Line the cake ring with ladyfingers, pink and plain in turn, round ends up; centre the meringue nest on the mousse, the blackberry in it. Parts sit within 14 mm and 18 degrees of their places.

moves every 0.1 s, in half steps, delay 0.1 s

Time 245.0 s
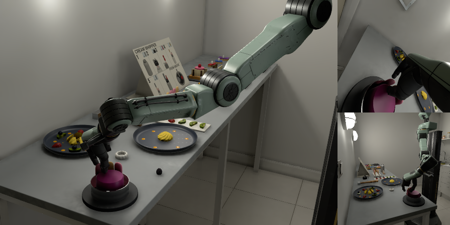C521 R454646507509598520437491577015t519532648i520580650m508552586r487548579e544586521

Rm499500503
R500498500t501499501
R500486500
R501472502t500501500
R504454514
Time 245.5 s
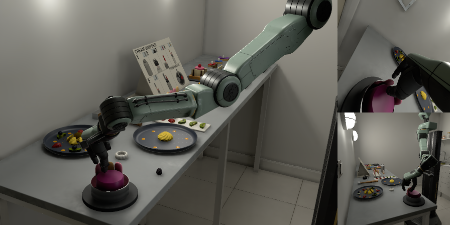C521 R454642507509598520437491577016t520531649i520580650m508552589r487548579e544587521

R508442533502498499500
R514454554
R519476573502496496500
R522492587502496496500
R526496597502496496500
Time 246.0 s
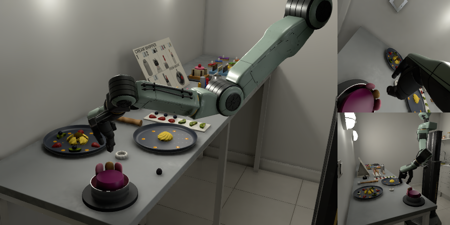C521 R459633525510597521434491575015t519532649i520580650m508552589r487548579e549599531

R527498603504494495500
R527496605504494495500
R527496603505496497500
R527498603503496498500
R526500601502494496500
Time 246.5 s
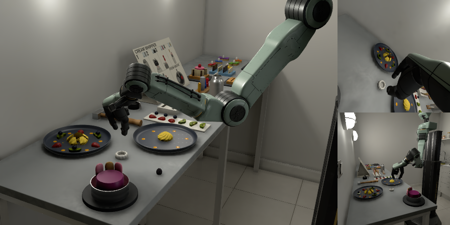C521 R466632551512597523431491571015t519532649i520580650m508552589r487548579e558613546

R527498603504494495500
R527498603505494497500
R526498601503496498500
R526498601503496498500
R527498603504494495500
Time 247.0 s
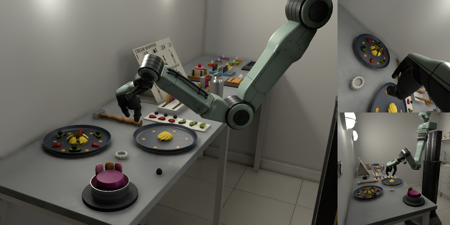C521 R475632582513595527426491567015t519532649i520580650m508552589r487548579e566621559

R526500601504494495500
R526500601503496498500
R526500601503496498500
R526500601503494498500
R527500603503494498500
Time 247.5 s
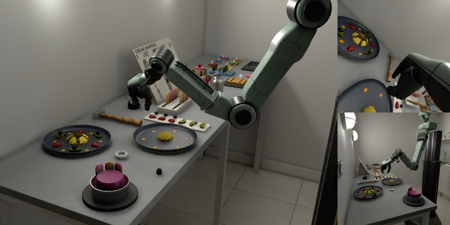C521 R482632608514594530423492563015t519532649i520580650m508552589r487548579e573624570

R527500603505494497500
R527502603505494497500
R528502600504496500500
R528502600504496500500
R526504601503494498500
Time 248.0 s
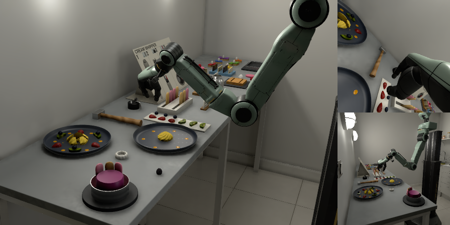C521 R491632639515593534419492558015t519532649i520580650m508552589r487548579e577626580

R526504601503494498500
R527504603503494498500
R526504601503494498500
R526504601506494499500
R528504600506496499500
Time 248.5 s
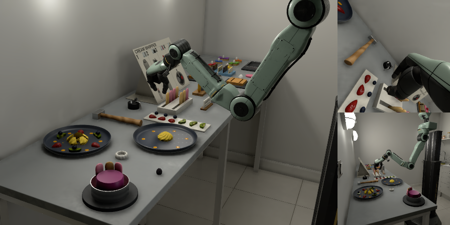C521 R497633665515592537416492553015t519532649i520580650m508552589r487548579e580624591

R528504600503496498500
R526508597503494498500
R522518587504494500500
R518524564
R511526533
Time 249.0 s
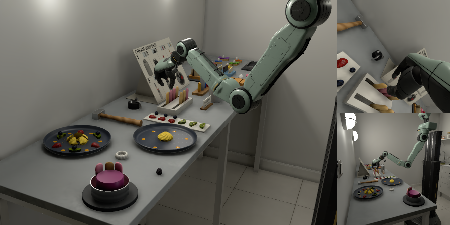C521 R505637690515591540413492549015t519532649i520580650m508552589r487548579e581622602

R503522510502498499500
R500510500
hold
R500500500
hold
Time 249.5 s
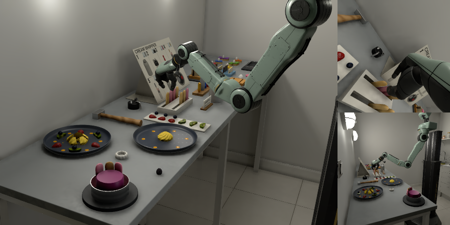C521 R505640691515590540413492548015t519532649i520580650m508552589r487548579e582622602

hold
hold
R500516500t500504500i500496500
R500532500t500505500i501494500
R500534500t500505500i501494500
R498528501t500504500i501494500
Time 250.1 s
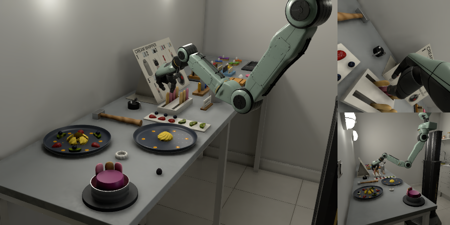C521 R505644691515590540413493549009t519536649i521576650m508552589r487548579e583623601

R500520500t500504500i500494500
R500510500t500504500i500494500
R500504500t500504500i501494500
Rt500505500i501494500
Rt500502500
